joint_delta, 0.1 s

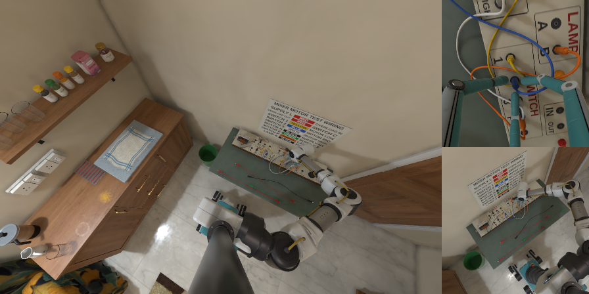R joints 79 40 -113 81 82 -57 86, 634 -283 832, 5 0 -100, 77 -64 4, 24, tips 0 -20 199, 15 9 199, -16 9 199. Torso joints 488. Base. Camera 32 20 1991, 37 20 -91, 46 -89 -1

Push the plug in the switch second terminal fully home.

R536528511550503462509507t500500500i505503501m496503501 B500500500
